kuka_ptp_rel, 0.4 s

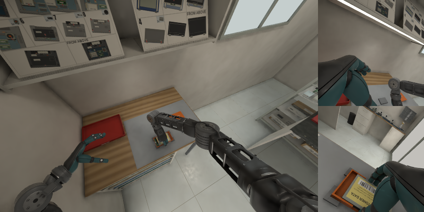R joints 55 16 -82 46 83 -99 -148, 479 -183 21, -1 -6 -100, -100 0 1, 64, tips 18 6 125, 24 85 126, 6 85 125, -10 43 56. L joints -1 4 10 129 58 -80 21, 458 135 340, 0 -84 -54, -99 8 -13, 96, tips 15 12 123, 21 -106 124, 4 -106 125, -13 -107 122. Torso joints 477. Base. Camera 227 -31 833, 55 -25 -80, -42 -91 0

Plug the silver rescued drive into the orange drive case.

R: GRIP(75.8)
R: SET_thumb({thumb_x -3.0, thumb_y -27.3, thumb_z 2.0})
R: SET_index({index_x 0.0, index_y 17.9, index_z 0.6})
R: SET_middle({middle_x 0.4, middle_y 18.2, middle_z 1.7})
R: SET_ring({ring_x 0.0, ring_y -0.6, ring_z 1.6})
L: PTP_REL {A1 -0.03, A2 -0.04, A3 -0.05, A4 0.01, A5 -0.04, A6 0.03, A7 0.01}
